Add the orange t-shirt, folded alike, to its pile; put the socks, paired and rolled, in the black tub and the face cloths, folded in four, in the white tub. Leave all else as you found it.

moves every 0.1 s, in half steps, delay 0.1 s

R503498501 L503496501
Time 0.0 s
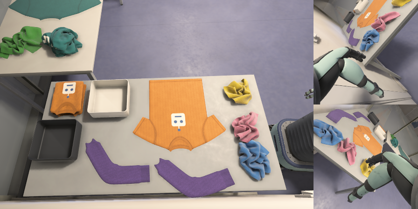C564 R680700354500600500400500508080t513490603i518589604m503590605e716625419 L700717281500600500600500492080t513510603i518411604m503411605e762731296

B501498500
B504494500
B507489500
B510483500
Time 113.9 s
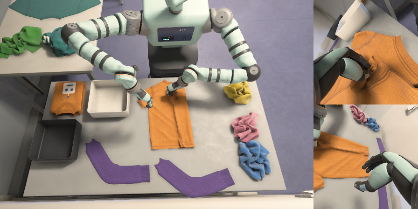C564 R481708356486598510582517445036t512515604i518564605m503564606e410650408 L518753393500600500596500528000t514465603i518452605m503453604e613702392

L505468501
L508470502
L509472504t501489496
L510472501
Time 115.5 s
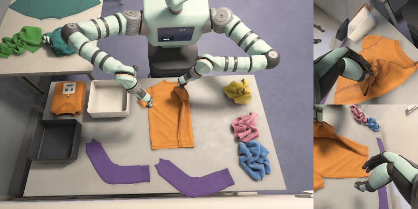C564 R481708356486599510582517445036t512515604i518564605m503564606e410650408 L534734393500600500596500528000t514465603i517453605m503454604e631683400

L543486503
L536488502
L520492502
hold
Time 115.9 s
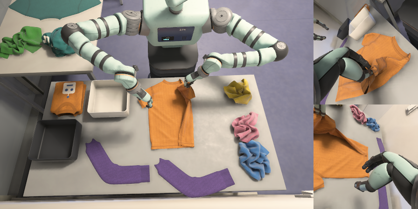C564 R481708356486598510582517445036t512515604i518564605m503564606e410650408 L542732393500600500596500528000t514465603i517453605m503454604e637680406

hold
hold
hold
L499498503
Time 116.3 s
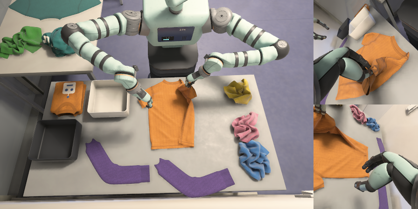C564 R481708356486598510582517445036t512515604i518564605m503564606e410650408 L542732393500600500596500528000t514465603i517453605m503454604e637679407

L498498501
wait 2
L511500503503504498500
L525502504507508496500
L532504503507508496500
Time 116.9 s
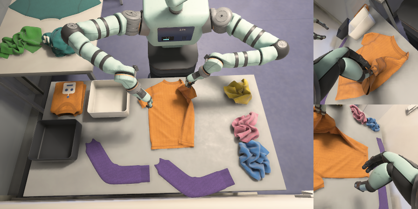C564 R481708356486598510582517445036t512515604i518564605m503564606e410650408 L544732393501600502597498526000t514465603i517453605m503454604e639678408

L530504504509508495500
L528502505508510493500
L530502504508510493500
L530504504509510495500
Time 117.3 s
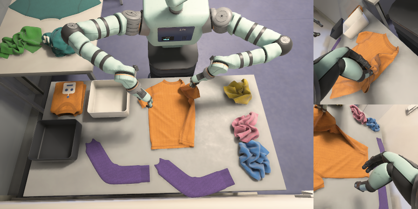C564 R481708356486598510582517445036t512515604i518564605m503564606e410650408 L550733394505600507598494520000t514465603i517453605m503454604e641677411

L530504504509508495500
L530504504508508493500
L530504504509510492500
L530502504510510494500
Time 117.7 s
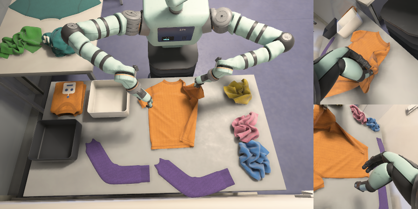C564 R481708356486598510582517445036t512515604i518564605m503564606e410650408 L558735394510598514599488512000t514465603i517453605m503455604e643676415

L529502502509508495500
L530504504508508493500
L528504505508508493500
L515500503505506497500
